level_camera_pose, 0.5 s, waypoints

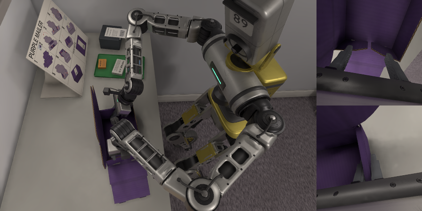R -139 869 503, -48 87 -13, -25 0 97, 9. L -62 814 296, -1 100 1, 97 1 23, 73. Base. Camera 892, 7 84 54, 100 -8 0
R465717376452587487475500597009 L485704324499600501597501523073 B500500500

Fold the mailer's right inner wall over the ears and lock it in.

R464717377448584487475500597019 L485708324500600500597500523074
